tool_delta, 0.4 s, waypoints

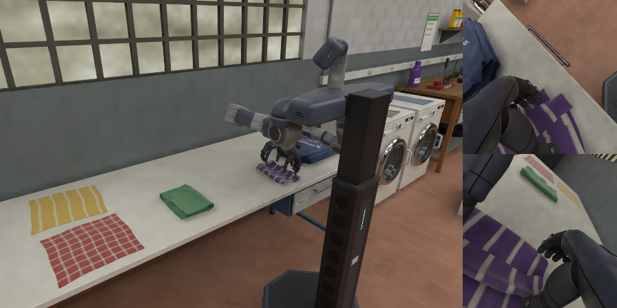R 234 756 1666, -18 98 -11, -83 -22 -52, 75, tips 15 2 125, 21 92 125, 4 92 125, -13 92 121, -27 93 108. L 322 754 1525, -18 98 -12, -83 -22 -51, 75, tips 15 -2 124, 21 -92 125, 4 -92 125, -13 -93 122, -27 -91 109. Base. Camera 1611, 0 40 92, 100 0 0

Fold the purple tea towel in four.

R505505499530500500499t500500500i500500500m500500500r500500500l500501499 L498504500530500500500t500500500i500500500m500500500r500500500l499497499
